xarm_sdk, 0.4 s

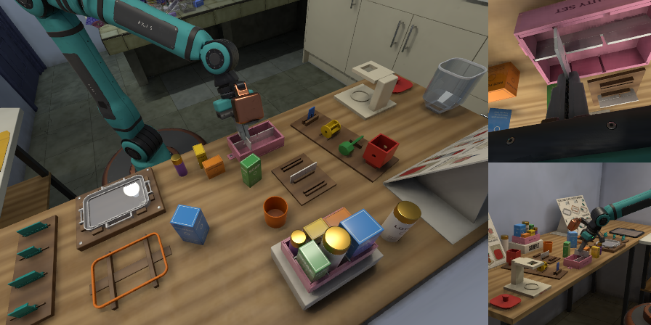R 514 319 874, 44 0 -90, 1 100 0, 2. Camera 1004 114 1361, -61 24 -76, 46 88 -10
arm.set_servo_cartesian([514.5, 318.7, 873.5, 179.9, 26.2, 179.2])
arm.set_gripper_position(13)

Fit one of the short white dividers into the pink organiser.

arm.set_servo_cartesian([514.5, 319.0, 843.0, 179.9, 26.2, 179.2])
arm.set_gripper_position(2)
